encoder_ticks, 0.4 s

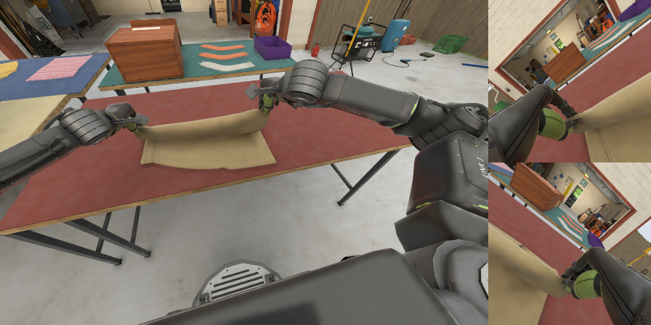R joints 89 54 -76 119 -135 76 -114, 543 -196 950, 33 1 -94, 94 1 33, 0, tips 17 40 125, 22 54 127, 4 48 125, -12 47 122, -27 49 109. L joints 80 51 -80 103 31 -58 66, 631 228 888, 42 0 -91, -91 -1 -42, 2, tips 15 -36 124, 22 -53 126, 9 -53 126, -12 -47 122, -28 -49 109. Torso joints 278. Base. Head -14 50. Camera 97 -19 1243, 62 -16 -77, -24 -97 0
3064,2666,1181,3403,517,2915,748,0,17,40,125,22,54,127,4,48,125,-12,47,122,-27,49,109,2964,2632,1139,3215,2404,1383,2795,2,15,-36,124,22,-53,126,9,-53,126,-12,-47,122,-28,-49,109,278,0,0,2048,1889,2617

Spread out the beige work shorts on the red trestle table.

2994,2712,1151,3508,417,2916,829,0,22,84,97,18,24,111,5,36,119,-12,47,122,-28,48,109,2906,2660,1137,3274,2307,1384,2858,0,21,-80,98,18,-24,112,5,-40,119,-12,-47,122,-27,-50,109,278,0,0,2048,1889,2617
